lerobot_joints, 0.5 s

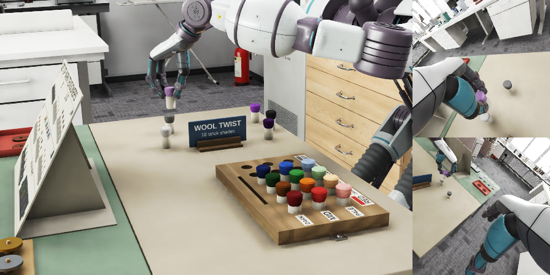R joints 110 84 -24 135 -84 103 -131, 470 -364 1157, 0 0 -100, 100 0 0, 119, tips 21 -14 152, 30 130 154, 6 130 155. L joints 129 28 -80 87 93 -64 -2, 825 -64 997, 1 -1 -100, -48 88 -1, 17, tips 22 -39 153, 33 -76 155, 9 -77 154. Torso joints 289. Base. Camera 1621 1328 1366, -52 -80 -30, -83 55 -4
{"right_j1.pos": 110.3, "right_j2.pos": 83.7, "right_j3.pos": -24.0, "right_j4.pos": 135.0, "right_j5.pos": -83.8, "right_j6.pos": 103.1, "right_j7.pos": -131.0, "right_grip.pos": 100, "right_thumb_x.pos": 21.3, "right_thumb_y.pos": -13.6, "right_thumb_z.pos": 151.9, "right_index_x.pos": 29.9, "right_index_y.pos": 129.6, "right_index_z.pos": 153.6, "right_middle_x.pos": 5.8, "right_middle_y.pos": 130.3, "right_middle_z.pos": 154.5, "left_j1.pos": 129.1, "left_j2.pos": 27.9, "left_j3.pos": -80.1, "left_j4.pos": 86.9, "left_j5.pos": 93.5, "left_j6.pos": -63.8, "left_j7.pos": -2.0, "left_grip.pos": 14, "left_thumb_x.pos": 21.8, "left_thumb_y.pos": -39.2, "left_thumb_z.pos": 153.2, "left_index_x.pos": 33.2, "left_index_y.pos": -76.3, "left_index_z.pos": 155.0, "left_middle_x.pos": 8.6, "left_middle_y.pos": -76.6, "left_middle_z.pos": 154.4, "t1.pos": 289.1, "forward.pos": 0.0, "left.pos": 0.0, "turn_left.pos": 0.0}

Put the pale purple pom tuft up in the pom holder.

{"right_j1.pos": 110.6, "right_j2.pos": 83.3, "right_j3.pos": -24.0, "right_j4.pos": 134.9, "right_j5.pos": -83.9, "right_j6.pos": 103.6, "right_j7.pos": -131.0, "right_grip.pos": 100, "right_thumb_x.pos": 21.2, "right_thumb_y.pos": -13.5, "right_thumb_z.pos": 151.9, "right_index_x.pos": 30.0, "right_index_y.pos": 129.5, "right_index_z.pos": 153.6, "right_middle_x.pos": 5.7, "right_middle_y.pos": 130.2, "right_middle_z.pos": 154.5, "left_j1.pos": 127.9, "left_j2.pos": 41.0, "left_j3.pos": -78.2, "left_j4.pos": 94.2, "left_j5.pos": 97.9, "left_j6.pos": -66.1, "left_j7.pos": -8.1, "left_grip.pos": 2, "left_thumb_x.pos": 22.4, "left_thumb_y.pos": -48.9, "left_thumb_z.pos": 150.7, "left_index_x.pos": 32.7, "left_index_y.pos": -71.8, "left_index_z.pos": 153.8, "left_middle_x.pos": 8.8, "left_middle_y.pos": -72.3, "left_middle_z.pos": 152.8, "t1.pos": 287.7, "forward.pos": 0.0, "left.pos": 0.0, "turn_left.pos": 0.0}
